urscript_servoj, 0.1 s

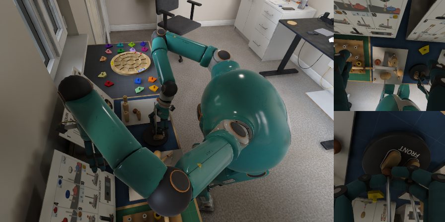R joints 126 45 -94 133 67 -62 -16, 370 36 41, 22 30 -93, -75 66 3, 6, tips 0 -13 126, 12 11 129, -12 9 130. L joints 144 87 -89 93 -66 105 -31, 499 322 289, 0 0 -100, 36 -93 0, 126, tips 0 75 145, 12 -74 147, -12 -74 147. Torso joints 353. Base. Camera 258 621 822, 7 -68 -73, -99 -14 4
servoj([2.1916, 0.7922, -1.6361, 2.3186, 1.1725, -1.0844, -0.2815]) # right
rq_move(243) # right
set_thumb([0.000, -0.013, 0.126]) # right
set_index([0.012, 0.011, 0.129]) # right
set_middle([-0.012, 0.009, 0.130]) # right
servoj([2.5148, 1.5105, -1.5603, 1.6161, -1.1565, 1.8395, -0.5364]) # left
rq_move(0) # left
set_thumb([0.000, 0.075, 0.145]) # left
set_index([0.012, -0.074, 0.147]) # left
set_middle([-0.012, -0.074, 0.147]) # left
set_torso([0.353])
set_base([0.000, 0.000, 0.0000])

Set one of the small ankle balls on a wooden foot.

servoj([2.1918, 0.7920, -1.6369, 2.3163, 1.1738, -1.0845, -0.2834]) # right
rq_move(238) # right
set_thumb([0.000, -0.016, 0.129]) # right
set_base([0.000, 0.000, -0.0001])
